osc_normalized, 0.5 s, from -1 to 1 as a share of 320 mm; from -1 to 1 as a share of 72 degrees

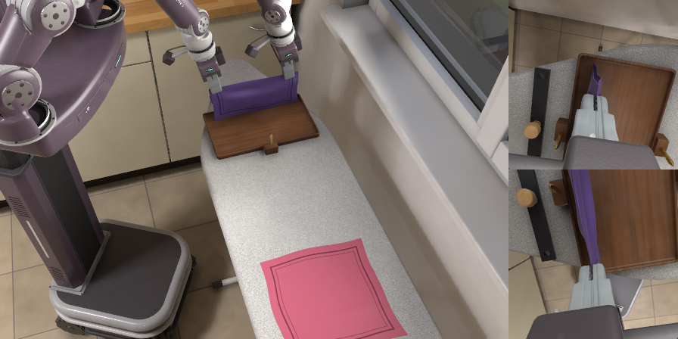R 344 203 1011, 17 11 -98, 50 -87 -1, 2. L 523 303 1011, 16 11 -98, 49 -87 -2, 2. Base. Camera 677 -817 1975, -14 62 -78, 98 22 0

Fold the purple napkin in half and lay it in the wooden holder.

[0.079, -0.142, -0.153, 0.108, 0.062, -0.002, 0.96, 0.080, -0.142, -0.155, 0.108, 0.059, 0.002, 1.00, 0.000, 0.000, 0.000]
